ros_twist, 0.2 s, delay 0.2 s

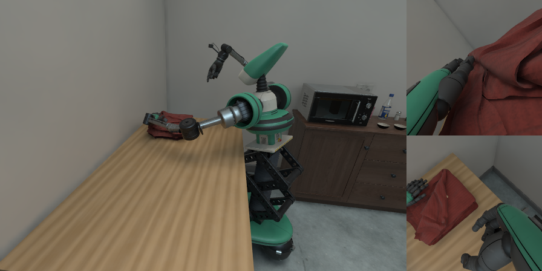R 462 36 1166, -22 64 -73, 76 -36 -54, 27, tips 15 18 124, 15 76 125, 6 43 74, -10 40 66, -21 39 59. L 683 326 829, 31 -36 -88, -60 65 -48, 30, tips 55 -104 74, 26 -144 96, 4 -153 102, -18 -145 97, -40 -123 85. Base. Camera -498 1199 1434, 59 -69 -42, -75 -66 4

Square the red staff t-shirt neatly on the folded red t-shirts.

right_twist: {linear: {x: 0.000, y: 0.000, z: 0.000}, angular: {x: 0.00, y: 0.00, z: 0.00}}
right_gripper: {position: 0.027}
right_thumb: {thumb_x: 0.000, thumb_y: 0.000, thumb_z: 0.000}
right_index: {index_x: 0.000, index_y: 0.000, index_z: 0.000}
right_middle: {middle_x: 0.000, middle_y: 0.000, middle_z: 0.000}
right_ring: {ring_x: 0.000, ring_y: 0.000, ring_z: 0.000}
right_little: {little_x: 0.000, little_y: 0.000, little_z: 0.000}
left_twist: {linear: {x: 0.033, y: -0.042, z: -0.017}, angular: {x: 0.00, y: 0.00, z: 0.00}}
left_gripper: {position: 0.029}
left_thumb: {thumb_x: 0.000, thumb_y: 0.000, thumb_z: 0.000}
left_index: {index_x: 0.000, index_y: 0.000, index_z: 0.000}
left_middle: {middle_x: 0.000, middle_y: 0.000, middle_z: 0.000}
left_ring: {ring_x: 0.000, ring_y: 0.000, ring_z: 0.000}
left_little: {little_x: 0.000, little_y: 0.000, little_z: 0.000}
cmd_vel: {linear: {x: 0.000, y: 0.000}, angular: {z: 0.00}}
